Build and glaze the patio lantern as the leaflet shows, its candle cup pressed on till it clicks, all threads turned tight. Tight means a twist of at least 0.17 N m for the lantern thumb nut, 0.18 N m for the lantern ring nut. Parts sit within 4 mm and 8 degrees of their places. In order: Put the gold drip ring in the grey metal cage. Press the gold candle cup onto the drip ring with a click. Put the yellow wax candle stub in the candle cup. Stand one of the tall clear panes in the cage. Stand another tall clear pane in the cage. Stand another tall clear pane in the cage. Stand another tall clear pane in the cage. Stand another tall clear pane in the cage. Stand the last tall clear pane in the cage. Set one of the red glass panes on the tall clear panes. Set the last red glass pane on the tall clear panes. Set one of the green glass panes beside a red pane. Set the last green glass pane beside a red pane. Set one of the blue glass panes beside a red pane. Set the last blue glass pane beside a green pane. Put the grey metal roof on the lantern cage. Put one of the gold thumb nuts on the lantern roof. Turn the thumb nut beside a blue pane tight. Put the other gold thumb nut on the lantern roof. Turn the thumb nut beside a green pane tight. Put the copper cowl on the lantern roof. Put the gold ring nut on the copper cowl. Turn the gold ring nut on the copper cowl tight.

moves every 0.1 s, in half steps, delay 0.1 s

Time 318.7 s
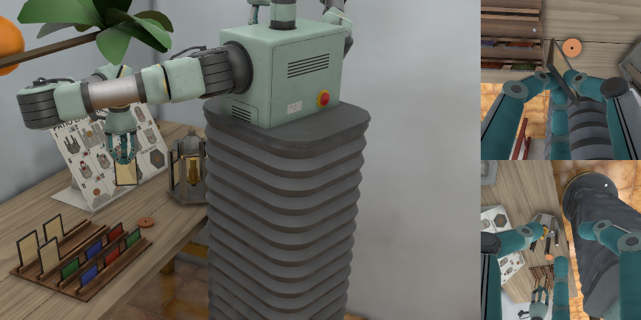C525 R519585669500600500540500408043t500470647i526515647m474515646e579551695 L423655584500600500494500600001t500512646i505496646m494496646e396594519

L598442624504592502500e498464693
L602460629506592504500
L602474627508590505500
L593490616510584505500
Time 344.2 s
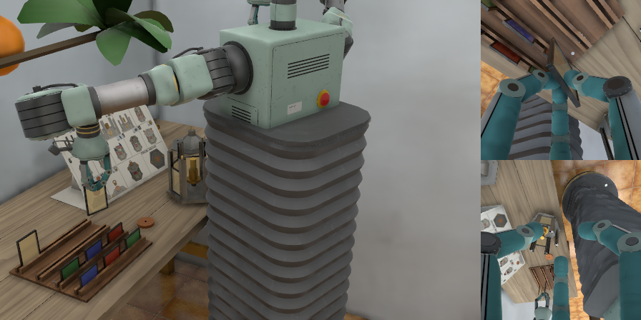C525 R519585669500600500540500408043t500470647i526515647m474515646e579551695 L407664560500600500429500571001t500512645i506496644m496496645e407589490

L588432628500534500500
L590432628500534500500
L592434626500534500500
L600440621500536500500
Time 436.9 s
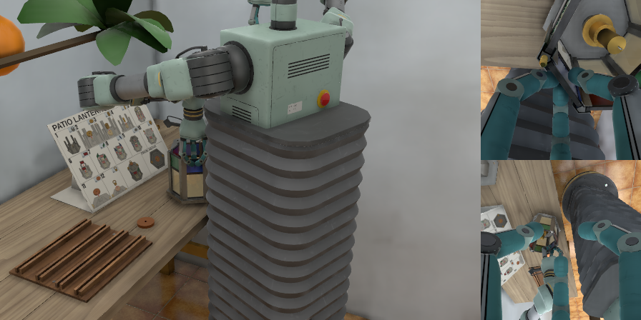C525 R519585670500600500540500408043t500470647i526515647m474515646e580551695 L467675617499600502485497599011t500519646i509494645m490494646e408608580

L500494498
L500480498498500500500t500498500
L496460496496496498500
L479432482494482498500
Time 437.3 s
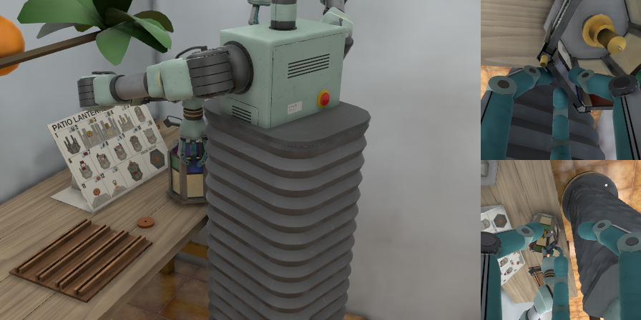C525 R519585670500600500540500408043t500470647i526515647m474515646e580551695 L467674617499600502485498599019t500518646i515491646m486491647e408607580

L461408467496466498500
L442386453498450500500
L430376444500442500500
L427370440500438500500
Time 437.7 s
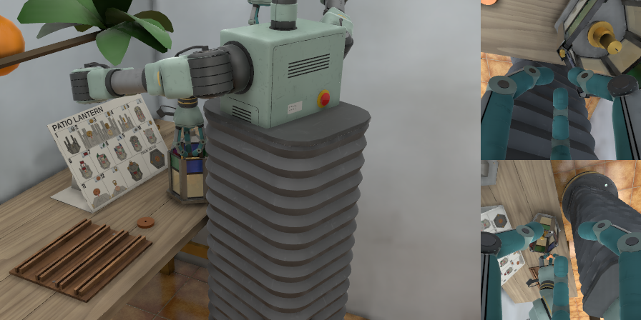C525 R519585670500600500540500408043t500470647i526515647m474515646e580551695 L463662613500600500472500596019t500518646i515491646m486491647e404600576

L425368438500438500500
L427366438500438500500
L427366440500436500500
L427366440498436500500
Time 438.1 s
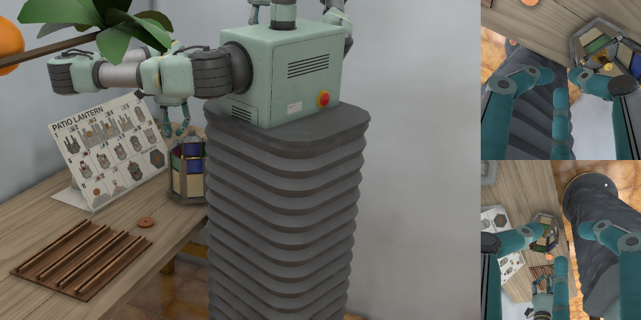C525 R519585669500600500540500408043t500470647i526515647m474515646e580551695 L451642604500600501442500581019t500518646i515491646m486491647e396588561

L427368442498436500500
L431374442498440500500
L436382447500444500500
L449404456500456500500
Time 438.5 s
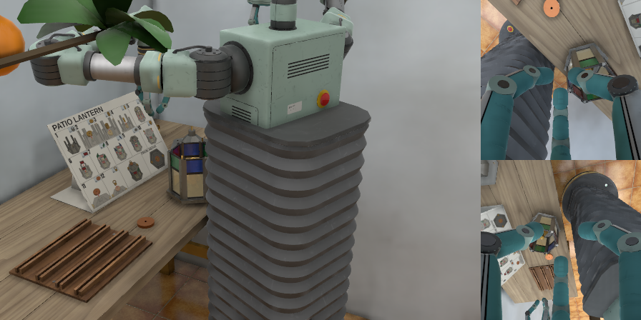C525 R519585670500600500540500408043t500470647i526515647m474515646e580551695 L439622596500600500418500557019t500518646i515491646m486491647e394577544

L463428467500466500500
L480456480
hold
hold
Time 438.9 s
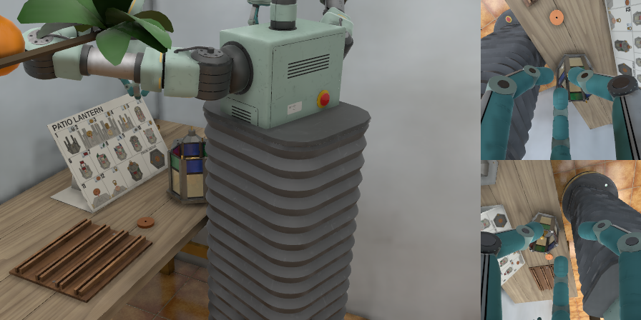C525 R519585669500600500540500408043t500470647i526515647m474515646e580551695 L432609590500600501408500538019t500518646i515491646m486491647e394570534

hold
hold
hold
hold
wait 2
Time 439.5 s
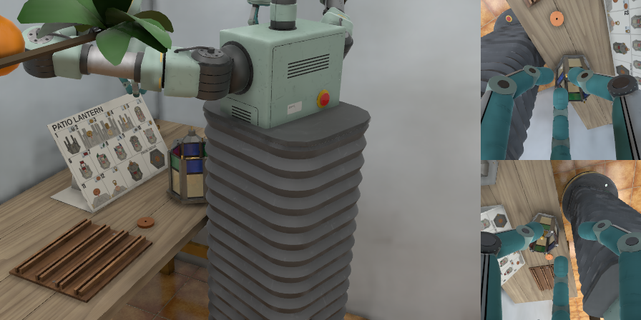C525 R519585669500600500540500408043t500470647i526515647m474515646e579551695 L432608590500600500407500537019t500518646i515491646m486491647e394569534

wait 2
B500499503
B501498512
B502495526
B504493541
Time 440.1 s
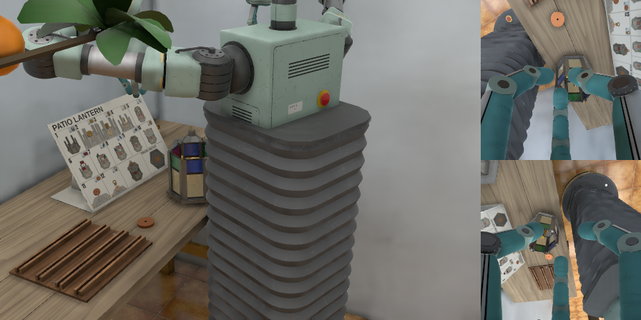C525 R518585670500600500541500409043t500470647i526515647m474515646e578551696 L432608589500600500407500536019t500518646i515491646m486491647e395569533

B505490554
B506489565
B506487573
B507486579
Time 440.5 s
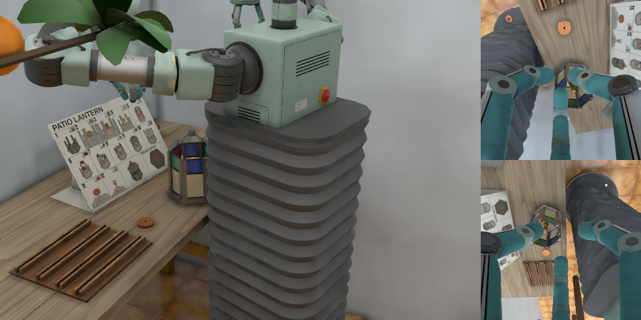C525 R503585670500600500555500417043t500470647i526515647m474515646e561551704 L431608577500600500402500521019t500518646i515491646m486491647e402569518

B507486582
B507486582
B507487579
B507487574
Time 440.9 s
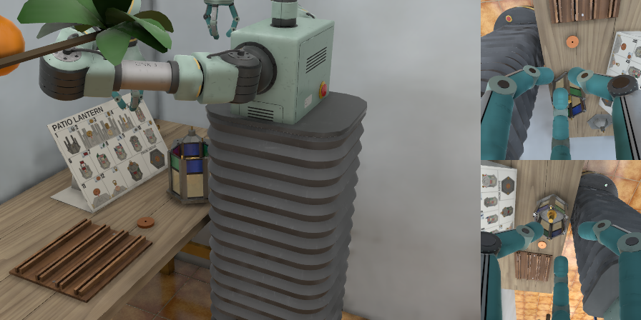C525 R485585668500600500570500429043t500470647i526515647m474515646e532551713 L433608562500600500400500501019t500518646i515491646m486491647e418569496

B506488566
B505490556
L504498500 B503493543
B502495529
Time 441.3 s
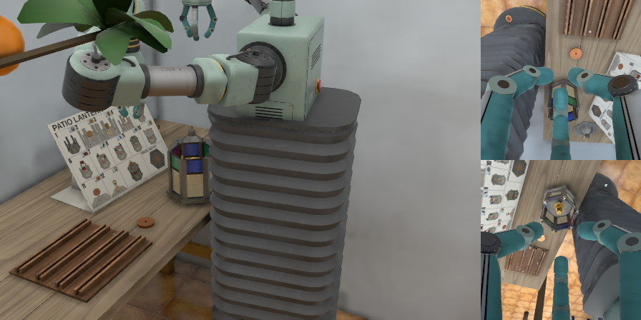C525 R467585662500600500583500445043t500470647i526515647m474515646e507551716 L437608548500600500402500481019t500518646i515491646m486491647e435569481

B501497514
hold
hold
hold
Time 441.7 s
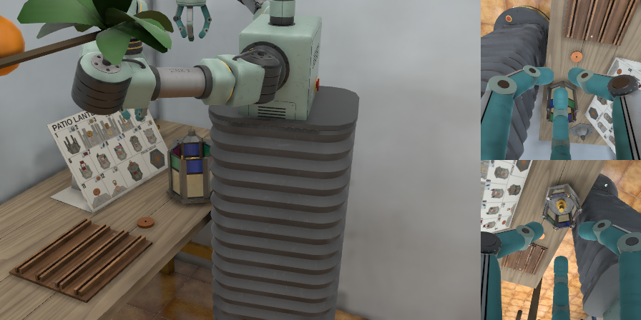C525 R464585660500600500585500448043t500470647i526515647m474515646e499551716 L439608545500600501403500477019t500518646i515491646m486491647e440569477

hold
hold
R504504498e498508500 L502504500e498508502
R504514498e498516500 L504514500e498516502
R504526498e498530500 L504526500e500530502
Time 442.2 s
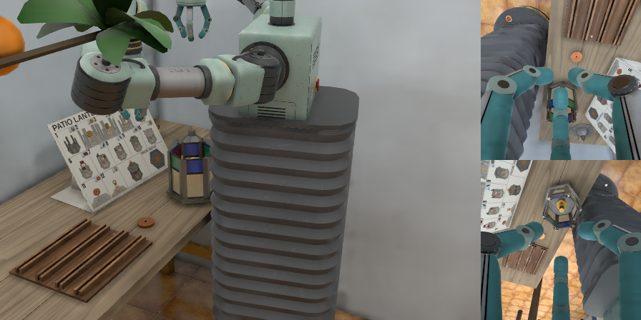C525 R464585660500600500585500448043t500470647i526515647m474515646e499551716 L439609545500600500403500478019t500518646i515491646m486491647e440569478

R502538500e498542498 L504538498e500542502
R502550500e498554498 L502550498e500554502
R502560500e498564500 L502560498e500564500
R502570498e496570502 L502570500e498570500
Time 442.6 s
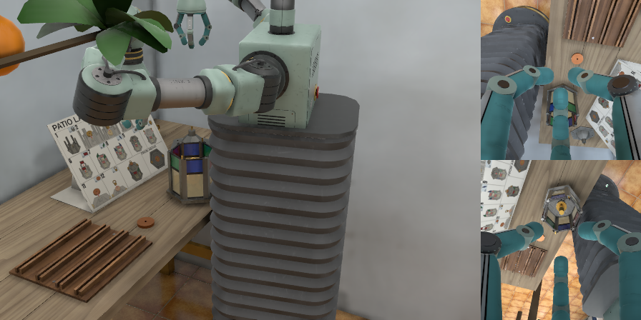C525 R464592660500600500585500448043t500470647i526515647m474515646e499556716 L439615545500600500403500478019t500518646i515491646m486491647e440575478

R502568498e496568502 L502568500e498568500
R504564498e496564500 L502564500e498564502
R504558500e498560500 L502558500e500560502
R504558500e498560500 L504558500e500560502
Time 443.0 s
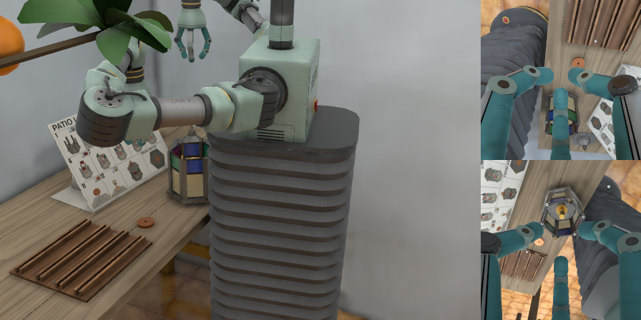C525 R464603660500600500585500448043t500470647i526515647m474515646e499567716 L439626545500600500403500477019t500518646i515491646m486491647e440585477

R502554500e498558500 L504554500e500558502
R502556500e498558500 L502556500e500558502
R502554498e498558498 L502554500e500558502
R502558498e498560498 L502556500e500560502
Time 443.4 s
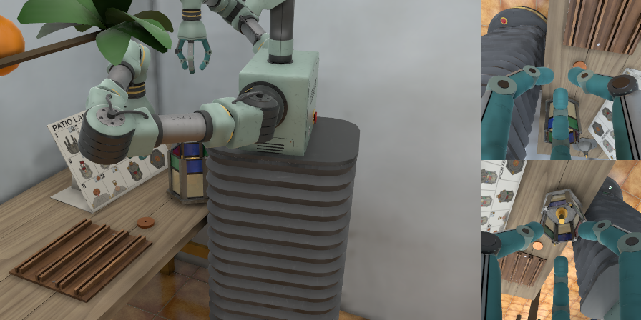C525 R464612660500600500585500448043t500470647i526515647m474515646e499576716 L439635545500600500403500477019t500518646i515491646m486491647e440594477

R504558498e498562498 L502558498e500562502
R502560498e498564500 L502560498e500564502
R504560500e498564500 L502560498e498564502
R502556500e498560500 L502556500e498560502
